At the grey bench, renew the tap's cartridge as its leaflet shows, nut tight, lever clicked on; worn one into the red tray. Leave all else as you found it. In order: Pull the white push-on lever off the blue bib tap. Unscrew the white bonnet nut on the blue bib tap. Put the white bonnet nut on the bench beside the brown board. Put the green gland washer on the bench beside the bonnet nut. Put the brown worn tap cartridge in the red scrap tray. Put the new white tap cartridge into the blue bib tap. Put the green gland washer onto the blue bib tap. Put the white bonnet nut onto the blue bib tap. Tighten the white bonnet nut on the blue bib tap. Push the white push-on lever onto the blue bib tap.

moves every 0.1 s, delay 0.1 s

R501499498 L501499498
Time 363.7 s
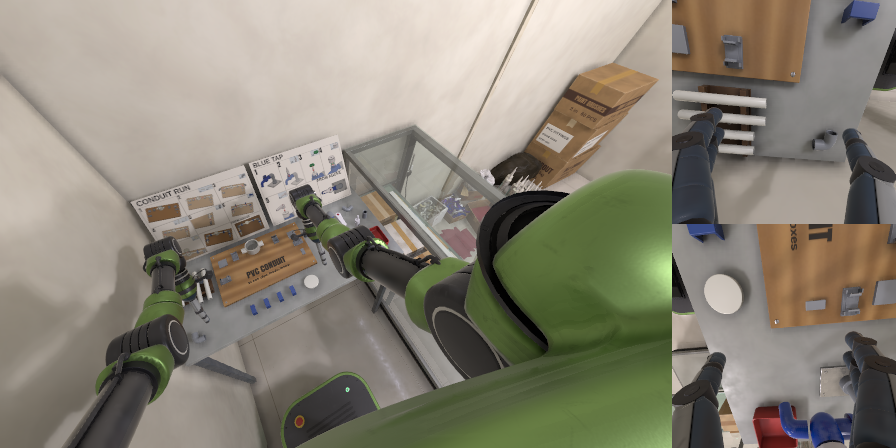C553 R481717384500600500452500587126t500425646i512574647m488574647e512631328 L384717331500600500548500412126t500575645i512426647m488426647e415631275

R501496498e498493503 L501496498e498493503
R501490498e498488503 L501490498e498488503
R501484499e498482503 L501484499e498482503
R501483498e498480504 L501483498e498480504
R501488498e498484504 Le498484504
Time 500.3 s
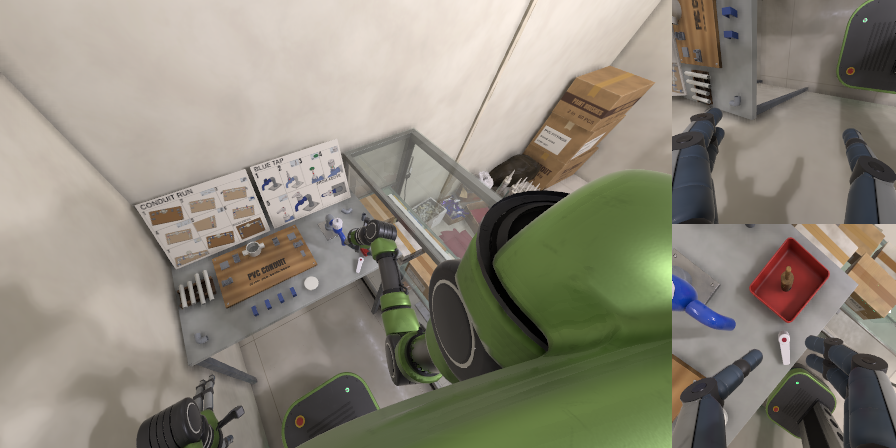C553 R526723381513596525595494470046t500468645i512531646m488532647e543658276 L427698254479590538543543421126t500575645i512426647m488426647e472641171

R501524499
R500512499
hold
hold
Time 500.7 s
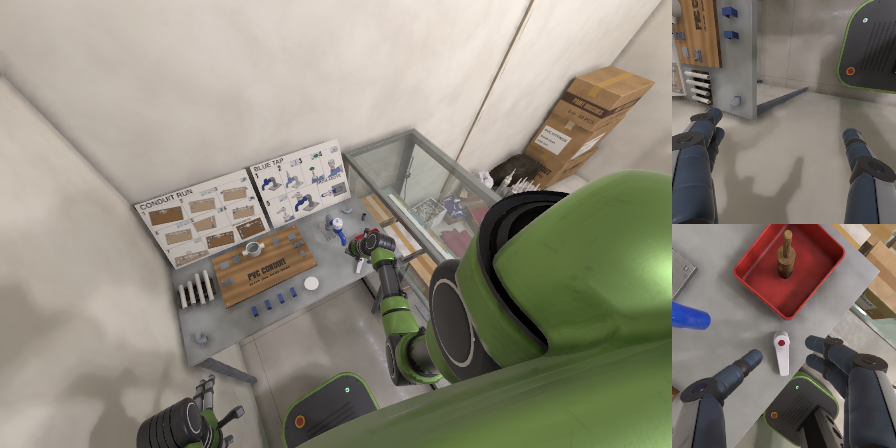C553 R527730381513596525595495470046t500468645i512531646m488532647e543658277 L427698254479590538543543421126t500575645i512426647m488426647e472641171

hold
R500507500500501500500t500504500i500497501m500495500
R500515501500501499500t500505500i500496501m500494500
R500520501500501499500t500505500
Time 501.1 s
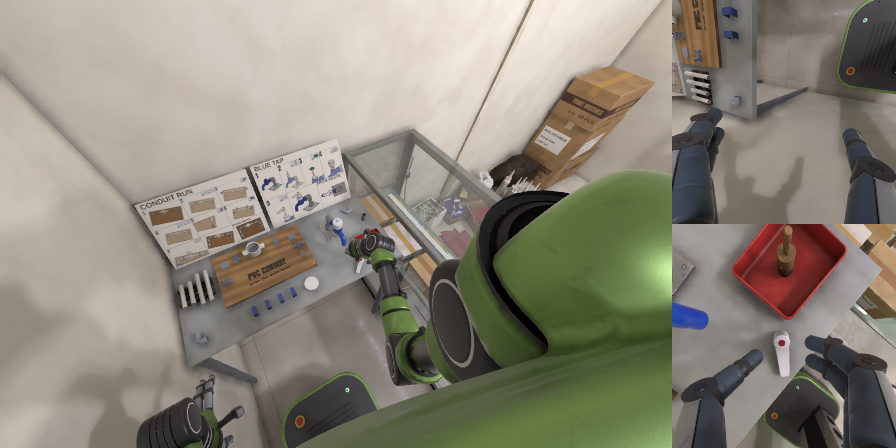C553 R527732381514596525595494470041t500470645i512529647m488528647e542658278 L427698254479590538543543421126t500575645i512426647m488426647e472641171

R500520500t500505500i500495500m500494500
R500518499t500505500i500494500m500494500
R500515499t500505500i500494500m500494500
R500510499t500505500i500494500m500494500
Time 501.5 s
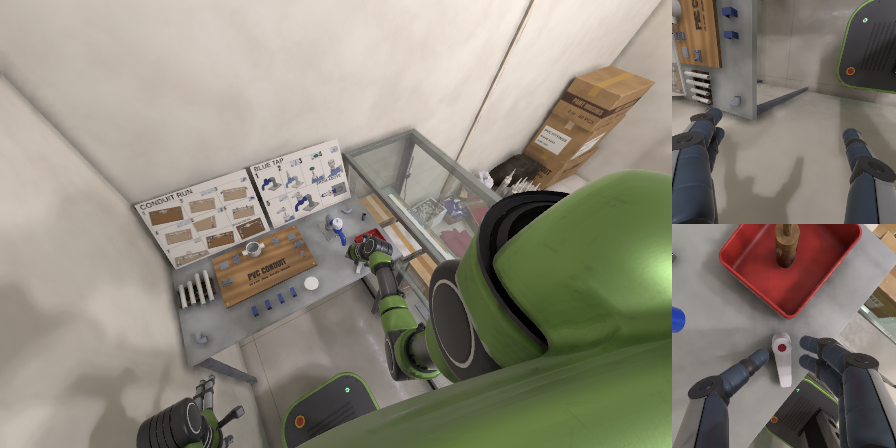C553 R527739381515596525595494469029t500476645i512523647m488522647e542658279 L427698254479590538543543421126t500575645i512426647m488426647e472641171

Rt500505500i500494500m500494500
Rt500505500i500494500m500494500
R500499500t500505500i500494500m500494500
Rt500505500i500494500m500494500
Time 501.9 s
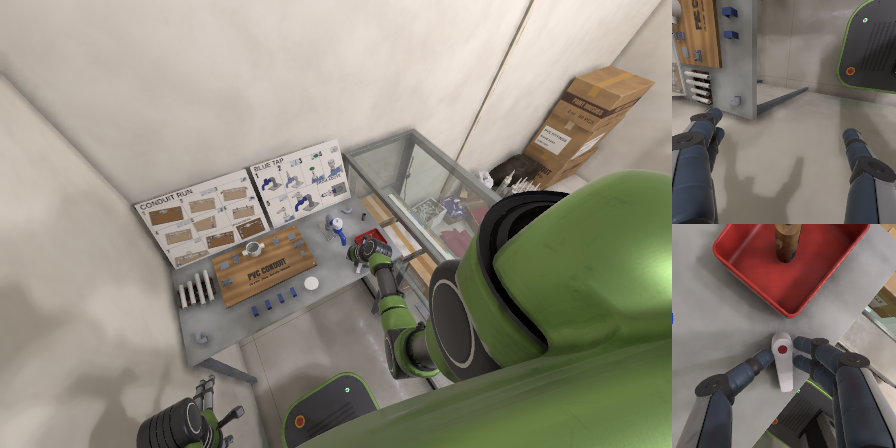C553 R527740381515596525595494469018t500481645i512517647m488515647e542658280 L427698254479590538543543421126t500575645i512426647m488426647e472641171

Rt500499500i500499500m500494500
Rt500510496i500491497m500492497
Rt500521489i500483492m500484492
Rt500530484i500477489m500479489
